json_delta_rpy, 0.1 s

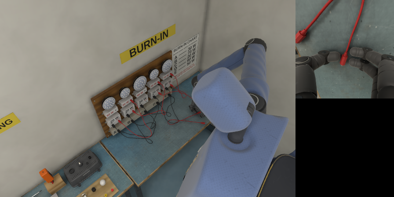R 459 -669 2, -6 -11 -99, 96 -28 -3, 20, tips 0 -22 158, 15 21 157, -15 21 160. Base. Camera 8 395 1424, 47 -50 -73, -78 -61 -8

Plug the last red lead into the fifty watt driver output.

{"arm": {"position": {"x": -0.1, "y": -0.3, "z": -0.4}, "rotation": {"roll": -0.1, "pitch": 0.0, "yaw": -0.2}, "grip": 0.07}}
